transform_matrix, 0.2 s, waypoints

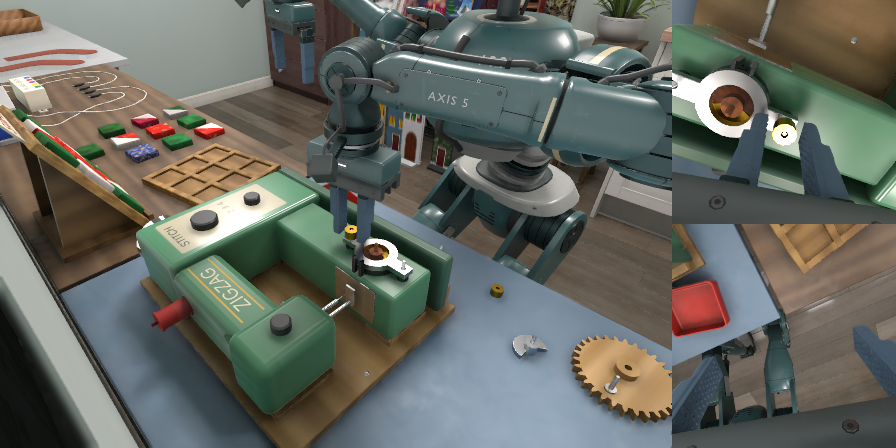R 347 -230 237, 0 0 -100, 0 -100 0, 110. L 465 158 132, 0 0 -100, 37 -93 0, 28. Base. Camera 723 543 471, -42 -69 -58, -85 53 -1
right matrix: 1.000 0.000 0.000 0.347 0.000 -1.000 0.000 -0.230 0.000 0.000 -1.000 0.237; gripper: 0.110
left matrix: 0.927 0.375 0.004 0.465 0.375 -0.927 0.001 0.158 0.004 0.000 -1.000 0.132; gripper: 0.028
base: 0.000 0.000 0.000

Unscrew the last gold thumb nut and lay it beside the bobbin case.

right matrix: 1.000 0.000 0.000 0.347 0.000 -1.000 0.000 -0.230 0.000 0.000 -1.000 0.236
left matrix: 0.998 -0.061 0.004 0.465 -0.061 -0.998 -0.001 0.158 0.004 0.000 -1.000 0.131; gripper: 0.000
